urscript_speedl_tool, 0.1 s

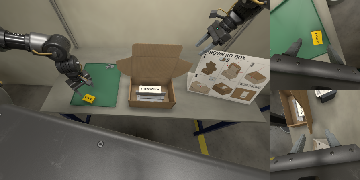R 343 373 484, -42 91 2, 4 0 100, 60. L -295 555 343, -1 100 0, -69 0 -72, 77. Base. Head 14 59. Camera 699, 0 85 52, 100 0 0

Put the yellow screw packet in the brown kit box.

speedl(in_tool([0.000, 0.000, 0.000, 0.00, 0.00, 0.00]), a=5) # right
rq_move(115) # right
speedl(in_tool([-0.047, 0.030, 0.042, -0.01, 0.00, -0.72]), a=5) # left
rq_move(77) # left
set_base([0.000, 0.000, 0.00])
set_head([0.00, 0.00])
